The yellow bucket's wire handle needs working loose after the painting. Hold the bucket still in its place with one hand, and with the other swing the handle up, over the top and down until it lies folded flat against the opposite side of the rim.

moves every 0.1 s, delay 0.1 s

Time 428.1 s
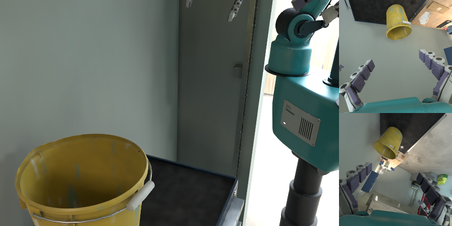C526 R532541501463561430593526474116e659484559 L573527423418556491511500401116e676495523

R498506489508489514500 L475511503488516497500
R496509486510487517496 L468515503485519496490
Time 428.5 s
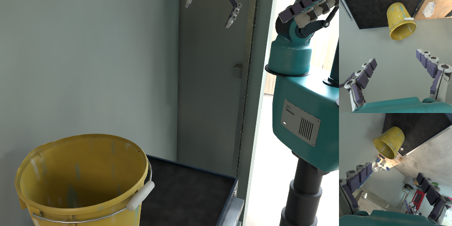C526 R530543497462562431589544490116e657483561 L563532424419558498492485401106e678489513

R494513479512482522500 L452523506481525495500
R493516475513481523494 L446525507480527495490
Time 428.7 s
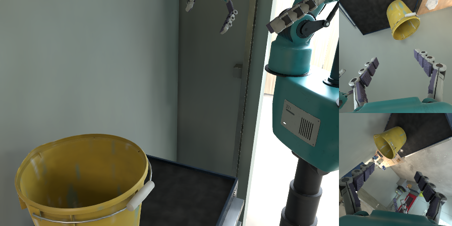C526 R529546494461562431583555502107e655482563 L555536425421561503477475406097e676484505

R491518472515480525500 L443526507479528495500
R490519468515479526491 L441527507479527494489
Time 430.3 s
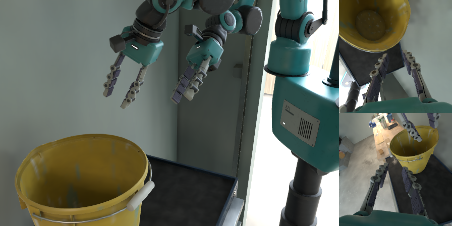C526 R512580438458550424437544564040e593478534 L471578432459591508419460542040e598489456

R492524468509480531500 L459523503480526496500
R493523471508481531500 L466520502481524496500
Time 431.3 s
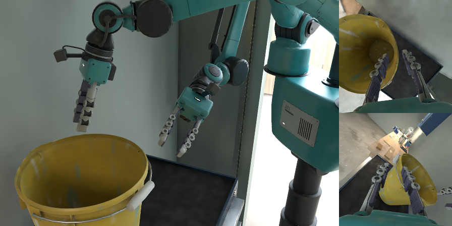C526 R506600414462528412416449520036e568502507 L449593432469594486459500591040e574515458

R500510489506489534500
R500509491505490533500
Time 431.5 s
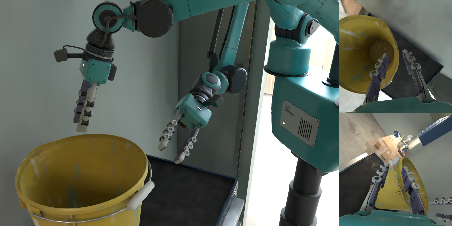C526 R506603412463523410428431512036e565508504 L449593432469594486459500591040e574515458

R500506493504492531500
R500504494504493528500
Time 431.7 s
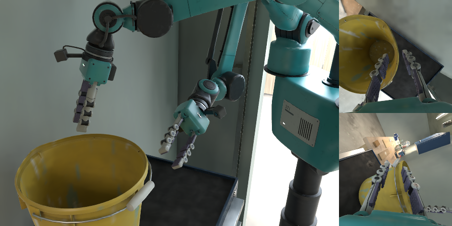C526 R505604410464518408443418506036e563512502 L449593432469594486459500591040e574515458

R500502495503495526500
R500502496503495524500
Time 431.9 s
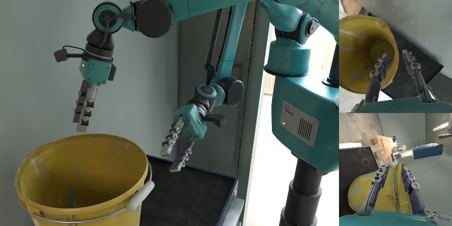C526 R505605409465514407458409502036e561516500 L449593432469594486459500591040e574515458

R500501497503496523500
R500500498503497522500
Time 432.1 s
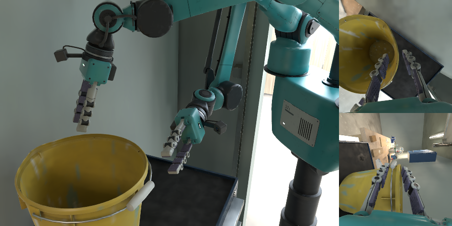C526 R505606408466511407471404500036e560519499 L449593432469594486459500591040e574515458

R500499499502498518500
hold
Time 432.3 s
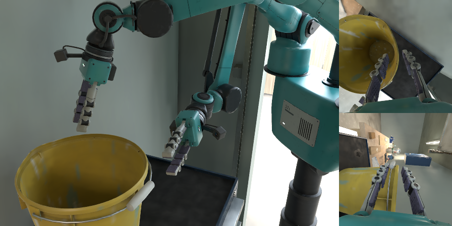C526 R505606408466508406485401498036e559521499 L449593432469594486459500591040e574515458

R501498500500499504500
hold
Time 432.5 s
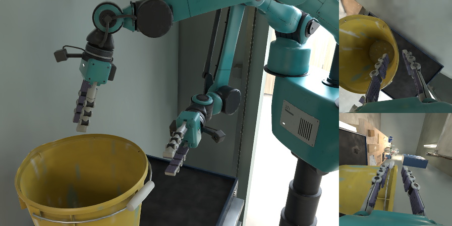C526 R505606407467506406490401497036e559522498 L449593432469594486459500591040e574515458

hold
hold
hold
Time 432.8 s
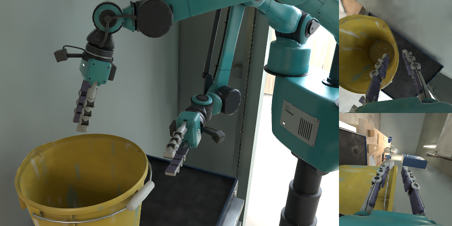C526 R505606407467506406491400497036e559522498 L449593432469594486459500591040e574515458

R501498501
R502497502 L502497502
L502496502
R502497501
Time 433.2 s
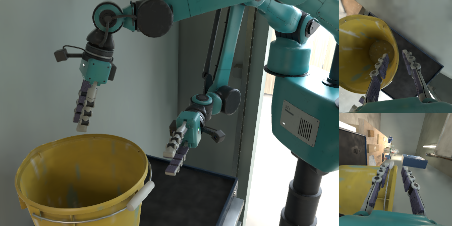C526 R505606408467506406490400497036e559522498 L449593432469594486459500591040e574515458

hold
hold
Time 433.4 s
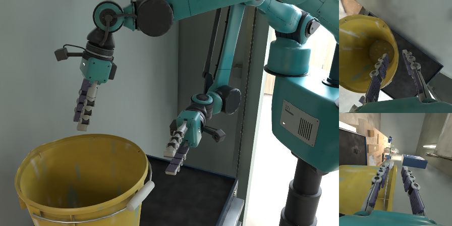C526 R505606408467506406491400497036e559522499 L449593432469594486459500591040e574514459

hold
R497499499 L496512498
R494499498 L492525496
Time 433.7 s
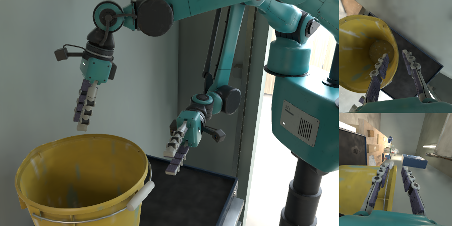C526 R505606407467506406490400497036e559522498 L449593432469594486459500591040e574514459

R491500497 L489531495
R491500496 L490528496
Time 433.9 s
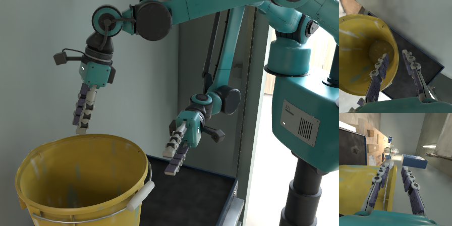C526 R504606407467506406491400497036e558522499 L448597431469594486459500591040e572518458

R492499497 L493521498
R494498498 L497515499
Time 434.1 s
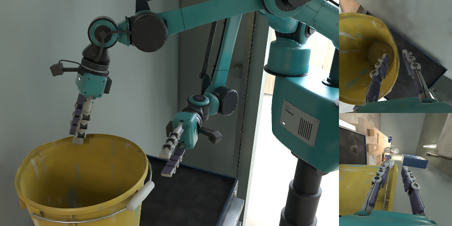C526 R502606406467506406490401497036e558523499 L446603430469594486459500591040e570522457

R497498499 L499508500
hold
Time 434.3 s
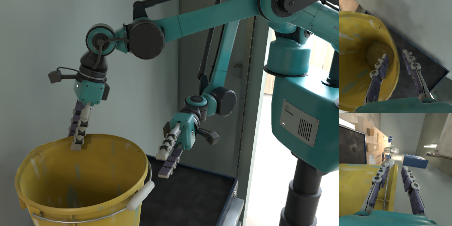C526 R501606405467506406490401497036e558523499 L445606430469594486459500591040e569525457

hold
L501498500500500500460
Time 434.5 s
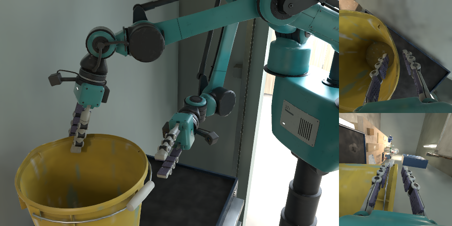C526 R500606405467506406491400497036e558523499 L444607430469594486459500591040e568526457

hold
hold
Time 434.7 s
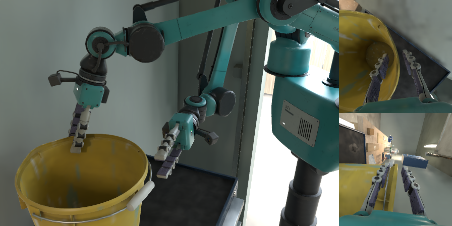C526 R500606405467506406490400497036e558523499 L444607430469594486459500591040e568526457

hold
hold
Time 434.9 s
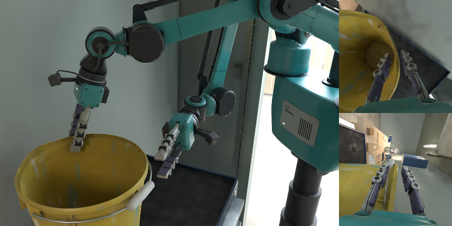C526 R500606405467506406490400497036e558523499 L444607430469594486459500591017e568526457

hold
hold
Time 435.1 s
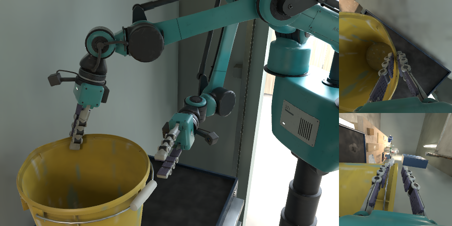C526 R500606405467506406490400497036e558523499 L444607429469594485459501591010e568526457

hold
R499498499
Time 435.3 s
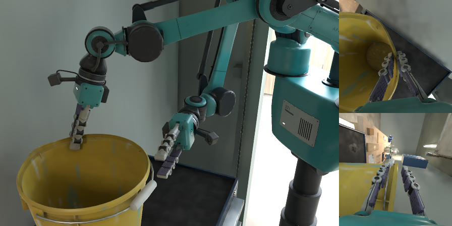C526 R500606405467506406490400497036e558523499 L444607429469594485460502591010e568526457

R496499497 L501499502502499501500
R494499496
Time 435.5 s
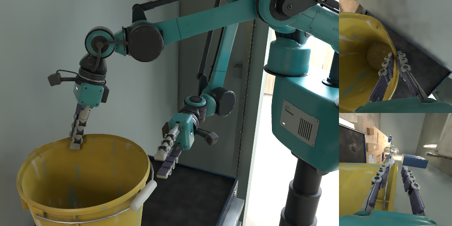C526 R500606405467506406490400497036e558523499 L444607429470594484460502591010e568527457

R494499496
L501498501
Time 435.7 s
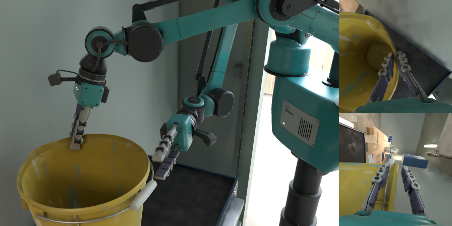C526 R499607404467506406490400497036e557524499 L444607430470594484459502591010e568527457

R499497499499500499500
R500491501497500494500
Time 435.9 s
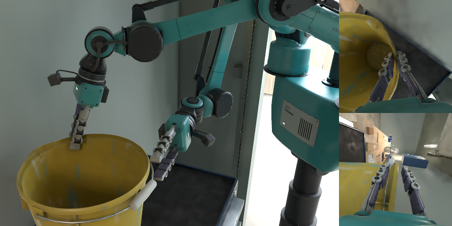C526 R498607403467506406490401497036e557524499 L444607430470594484459502591010e568527457

R499483501494500489500
R498476503492500484500
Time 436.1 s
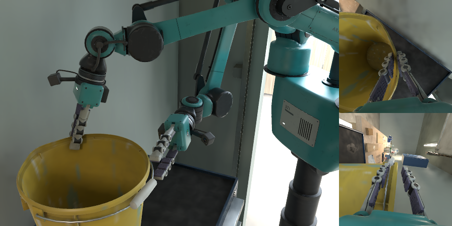C526 R498605403467505406486401499036e557524499 L444607430470594484459502591010e568527457

R496473503490500482500
R494471505489500482500
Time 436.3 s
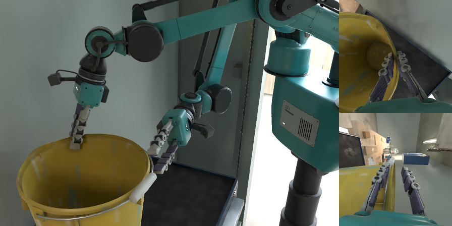C526 R497601404468504405476403504036e558522500 L444607430470594484459502591010e568527457

R490471505488501483495
R485473506487502483500
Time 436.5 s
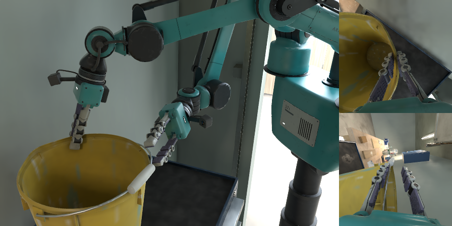C526 R496596404468502405465407510036e558519501 L444607430470594484459502591010e568527457

R482475505486503484489
R481476504486505484500
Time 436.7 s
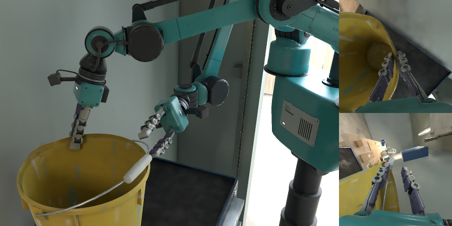C526 R493592405467498406455412518030e558517503 L444607430470594484459502591010e568527457

R481475502488508484500
R478473502490509484500
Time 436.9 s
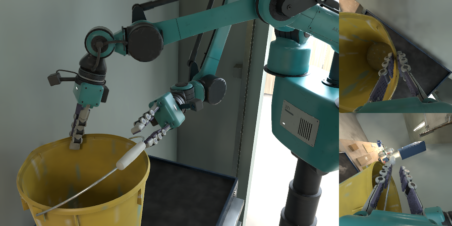C526 R489588406463494407448419526025e558517504 L444607430470594484459502591010e568527457

R477472502492510484500
R483479502495507489500
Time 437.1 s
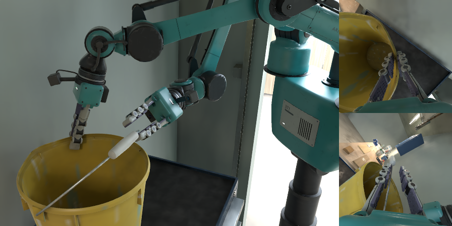C526 R485583406457493410441426534025e559514504 L444607430470594484459502591010e568527457

R492489501
R498496501 L501499501
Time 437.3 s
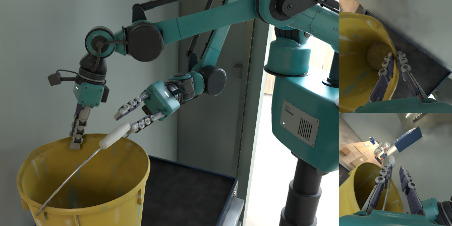C526 R482580406453493412438432538025e561512505 L444607430470594484459502591010e568527457

hold
hold
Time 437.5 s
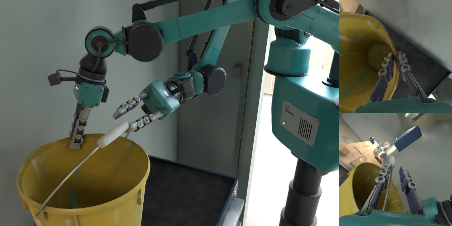C526 R481579406453493412438432539025e561511505 L444607430470594484459502591010e568527457

L501499501502500501524
hold
hold
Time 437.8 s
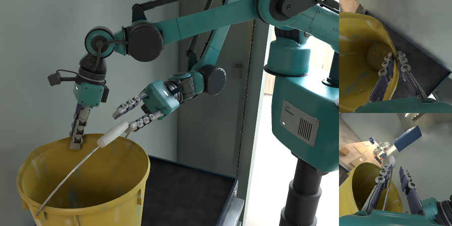C526 R481579406453493412438432539025e561511505 L444607430470594484459502591010e568527457

hold
hold
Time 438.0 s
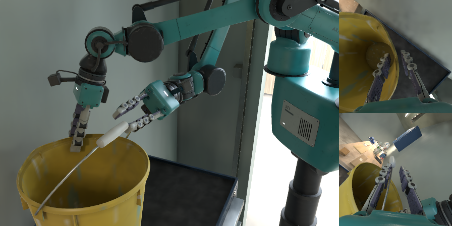C526 R481579406453493412438432539025e561511505 L444607430469594485459501591034e568527457

hold
L503495501
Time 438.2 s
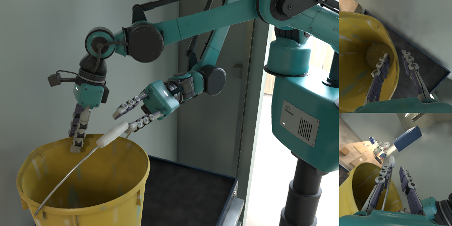C526 R481579406453493412438432539025e561511505 L444607430469594486459501591034e568526457

L506483503
L511469503
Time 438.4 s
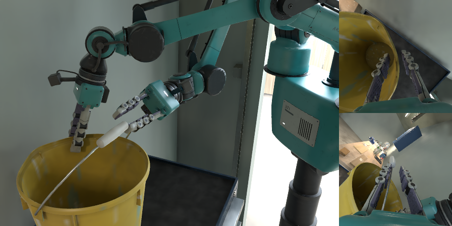C526 R481579406453493412438432539025e561511505 L445607430469594486459500591034e568526457

L514458496500502502500
L516453485499504504500
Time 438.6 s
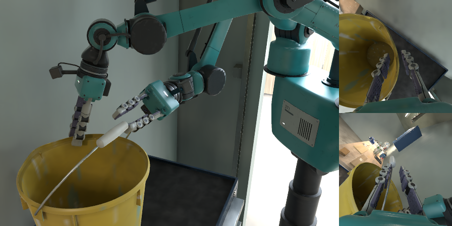C526 R481579406453493412438432539025e561511505 L446601430469594486459500591034e570522457

L515456468499506505500
L514461456499506504500
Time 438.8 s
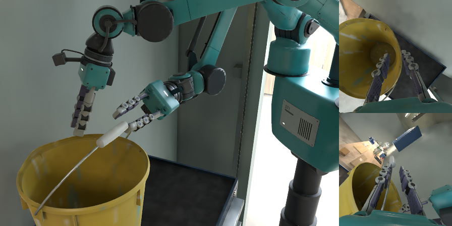C526 R481579406453493412438432539025e561511505 L449593427466593486462500592034e574516457

L514467448499505504500
L513470446499504503500
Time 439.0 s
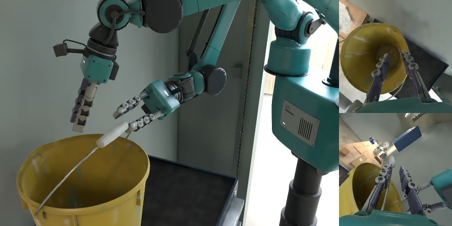C526 R481579406453493412438432539025e561511505 L451586419463592487466499594034e577511454

L514473445499504503500
L515474444499504503500
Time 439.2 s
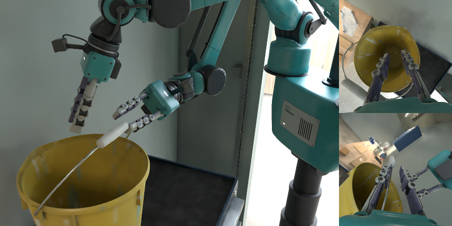C526 R481579406453493412438432539025e561511505 L454581409461591488468499595034e580509450

L517477443499504504500
L518479443499504504500
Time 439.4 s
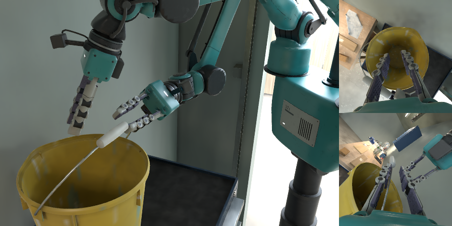C526 R481579406453493412438432539025e561511505 L456577398459591488471499596034e582508446

L519482443499504503500
L520486443499505503500
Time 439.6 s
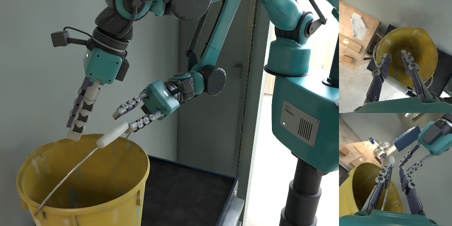C526 R481579406453493412438432539025e561511505 L459574388457590489473499596034e584507442

L523493444499505504500
L525502447498506505500
